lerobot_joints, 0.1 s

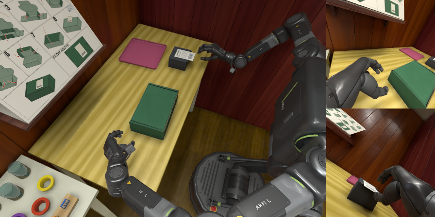R joints 31 85 -78 107 -80 -56 157, 460 -432 104, 86 4 -51, 51 3 86, 33, tips 15 23 124, 24 71 125, 6 71 125, -10 40 66, -22 39 59. L joints 85 52 -104 67 -15 37 152, 600 235 130, -9 -76 -64, -98 19 -9, 47, tips 15 -15 124, 24 -78 125, 6 -77 125, -10 -40 66, -21 -39 59. Torso joints 290. Base. Camera 351 528 852, 19 -55 -81, -93 -37 4
{"right_j1.pos": 31.5, "right_j2.pos": 85.4, "right_j3.pos": -77.9, "right_j4.pos": 106.5, "right_j5.pos": -80.2, "right_j6.pos": -56.2, "right_j7.pos": 156.6, "right_grip.pos": 34, "right_thumb_x.pos": 15.3, "right_thumb_y.pos": 23.1, "right_thumb_z.pos": 124.3, "right_index_x.pos": 23.7, "right_index_y.pos": 70.9, "right_index_z.pos": 125.4, "right_middle_x.pos": 6.2, "right_middle_y.pos": 71.2, "right_middle_z.pos": 124.8, "right_ring_x.pos": -10.1, "right_ring_y.pos": 39.9, "right_ring_z.pos": 65.8, "right_little_x.pos": -21.6, "right_little_y.pos": 39.2, "right_little_z.pos": 59.4, "left_j1.pos": 85.2, "left_j2.pos": 51.6, "left_j3.pos": -104.3, "left_j4.pos": 66.9, "left_j5.pos": -15.5, "left_j6.pos": 36.7, "left_j7.pos": 152.0, "left_grip.pos": 49, "left_thumb_x.pos": 14.8, "left_thumb_y.pos": -15.5, "left_thumb_z.pos": 124.4, "left_index_x.pos": 23.7, "left_index_y.pos": -77.6, "left_index_z.pos": 125.2, "left_middle_x.pos": 6.0, "left_middle_y.pos": -77.4, "left_middle_z.pos": 125.0, "left_ring_x.pos": -9.6, "left_ring_y.pos": -40.4, "left_ring_z.pos": 65.8, "left_little_x.pos": -21.4, "left_little_y.pos": -39.1, "left_little_z.pos": 59.4, "t1.pos": 290.4, "forward.pos": 0.0, "left.pos": 0.0, "turn_left.pos": 0.0}

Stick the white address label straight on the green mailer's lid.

{"right_j1.pos": 30.7, "right_j2.pos": 81.4, "right_j3.pos": -78.3, "right_j4.pos": 101.6, "right_j5.pos": -82.3, "right_j6.pos": -57.3, "right_j7.pos": 158.3, "right_grip.pos": 35, "right_thumb_x.pos": 15.5, "right_thumb_y.pos": 23.0, "right_thumb_z.pos": 124.3, "right_index_x.pos": 23.5, "right_index_y.pos": 71.2, "right_index_z.pos": 125.3, "right_middle_x.pos": 6.2, "right_middle_y.pos": 71.0, "right_middle_z.pos": 124.8, "right_ring_x.pos": -10.2, "right_ring_y.pos": 39.8, "right_ring_z.pos": 65.8, "right_little_x.pos": -21.6, "right_little_y.pos": 39.2, "right_little_z.pos": 59.8, "left_j1.pos": 85.2, "left_j2.pos": 51.7, "left_j3.pos": -104.3, "left_j4.pos": 66.9, "left_j5.pos": -15.5, "left_j6.pos": 36.7, "left_j7.pos": 151.9, "left_grip.pos": 49, "left_thumb_x.pos": 14.8, "left_thumb_y.pos": -15.6, "left_thumb_z.pos": 124.4, "left_index_x.pos": 23.8, "left_index_y.pos": -77.4, "left_index_z.pos": 125.2, "left_middle_x.pos": 6.0, "left_middle_y.pos": -77.1, "left_middle_z.pos": 124.8, "left_ring_x.pos": -9.6, "left_ring_y.pos": -39.8, "left_ring_z.pos": 65.1, "left_little_x.pos": -21.3, "left_little_y.pos": -39.1, "left_little_z.pos": 59.4, "t1.pos": 290.4, "forward.pos": -0.1, "left.pos": 0.0, "turn_left.pos": 0.0}
